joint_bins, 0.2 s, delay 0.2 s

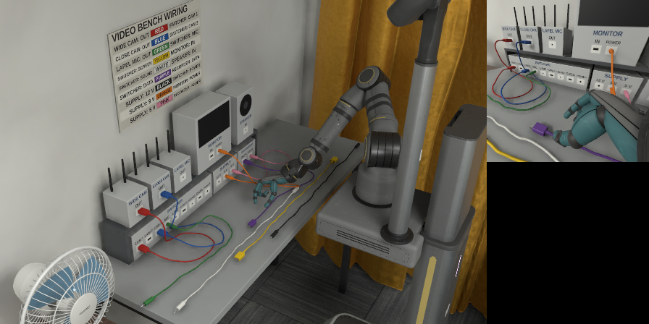R joints 66 62 52 139 -20 -21 -6, 405 109 58, -1 64 -77, 100 1 0, 16, tips 12 20 104, 13 59 105, 6 37 62. Torso joints 591. Base. Camera -390 1476 1174, 46 -72 -52, -85 -53 0

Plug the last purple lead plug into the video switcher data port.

114 134 122 125 132 118 126 49 128 128 128 128 128 128 128 128 128 128 128 128 128
